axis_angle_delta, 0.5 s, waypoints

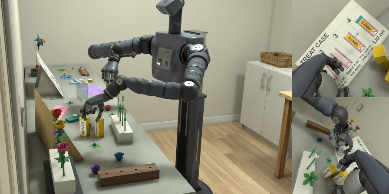R 455 -6 241, 12 11 -99, 74 66 16, 40, tips 15 20 125, 23 74 125, 6 74 125, -10 40 63, -21 39 56. L 648 131 144, 20 -3 -98, -87 45 -19, 39, tips 15 -20 124, 24 -74 126, 6 -74 125, -10 -40 66, -22 -39 59. Base. Camera 1362 1549 732, -56 -77 -29, -81 58 2

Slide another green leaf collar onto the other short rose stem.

right position: 4.1 -11.4 0.8; rotation: 0.01 -0.98 0.17 19.5; gripper: 4.0; thumb: 0.0 0.0 0.0; index: 0.0 0.0 0.0; middle: 0.0 0.0 0.0; ring: 0.0 0.0 0.3; little: 0.0 0.0 0.3
left position: -1.2 0.6 -8.4; rotation: 0.15 0.98 0.11 11.5; gripper: 4.0; thumb: 0.0 0.1 0.0; index: 0.0 0.0 0.0; middle: 0.0 0.1 0.0; ring: 0.0 0.0 0.0; little: 0.0 0.0 0.0
base: 0.0 0.0 0.0
